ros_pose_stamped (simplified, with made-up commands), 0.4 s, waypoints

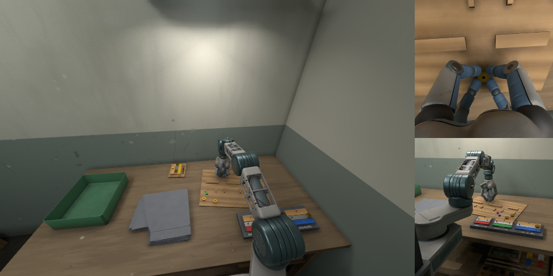R 733 -39 26, 0 0 -100, 85 53 0, 21, tips 0 -20 157, 19 0 157, 0 20 156, -20 0 156. Base. Camera 29 152 773, 85 -10 -52, -12 -99 0
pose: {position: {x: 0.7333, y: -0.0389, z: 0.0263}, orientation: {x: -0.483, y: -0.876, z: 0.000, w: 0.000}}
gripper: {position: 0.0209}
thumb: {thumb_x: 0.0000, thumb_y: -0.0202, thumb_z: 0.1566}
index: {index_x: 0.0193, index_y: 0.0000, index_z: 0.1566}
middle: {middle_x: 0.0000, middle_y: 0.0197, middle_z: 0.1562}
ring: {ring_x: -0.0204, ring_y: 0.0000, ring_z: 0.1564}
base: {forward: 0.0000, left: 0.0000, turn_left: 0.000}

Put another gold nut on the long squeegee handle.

pose: {position: {x: 0.7331, y: -0.0388, z: 0.0260}, orientation: {x: -0.477, y: -0.879, z: -0.001, w: -0.001}}
gripper: {position: 0.0032}
thumb: {thumb_x: 0.0000, thumb_y: -0.0097, thumb_z: 0.1515}
index: {index_x: 0.0020, index_y: 0.0000, index_z: 0.1478}
middle: {middle_x: 0.0000, middle_y: 0.0034, middle_z: 0.1484}
ring: {ring_x: -0.0040, ring_y: 0.0000, ring_z: 0.1484}
